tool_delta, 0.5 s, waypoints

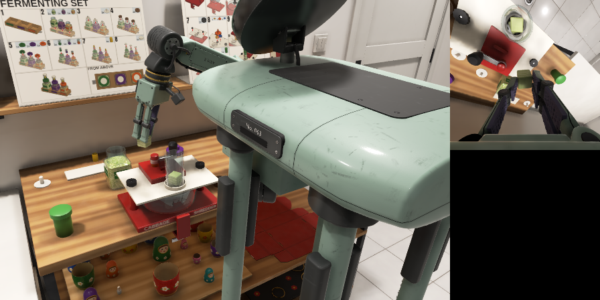R -205 389 892, -26 97 -4, -39 -14 -91, 27. Base. Camera 632, 1 44 90, 100 -3 0

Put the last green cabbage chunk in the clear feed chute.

R586491481496504480473
